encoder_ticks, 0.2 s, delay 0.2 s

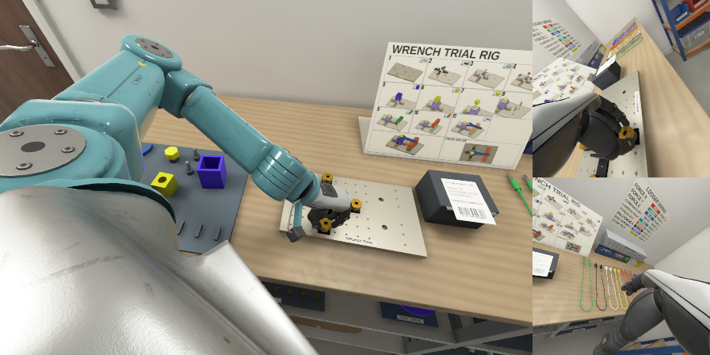R joints 144 50 -124 100 94 -64 46, 536 -279 345, 1 1 -100, 100 0 1, 96, tips 15 -12 123, 21 106 124, 4 106 125. L joints 82 62 -109 138 23 -58 73, 381 182 44, 5 -1 -100, -92 40 -5, 18, tips 15 -30 124, 24 -63 125, 5 -63 125. Torso joints 346. Base. Head 50 50. Camera 104 60 518, 42 49 -76, 76 -65 0
3692,2621,641,3182,3116,1315,2577,96,15,-12,123,21,106,124,4,106,125,2985,2758,811,3617,2310,1386,2879,18,15,-30,124,24,-63,125,5,-63,125,346,0,0,2048,2614,2613

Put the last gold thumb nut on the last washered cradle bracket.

3692,2621,642,3180,3117,1314,2576,96,15,-12,123,21,106,124,4,106,125,3178,2776,633,3494,2698,1749,2277,4,18,-54,115,22,-52,121,6,-52,120,346,0,0,2048,2613,2613
